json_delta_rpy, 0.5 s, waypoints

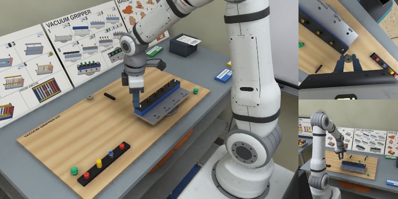R 468 -1 112, 0 0 -100, -72 70 0, 23. Base. Camera -35 549 680, 50 -62 -60, -78 -63 1

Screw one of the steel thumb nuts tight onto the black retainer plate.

{"arm": {"position": {"x": 2.0, "y": -24.5, "z": -9.5}, "rotation": {"roll": -0.2, "pitch": -0.1, "yaw": 8.3}, "grip": 0.01}}
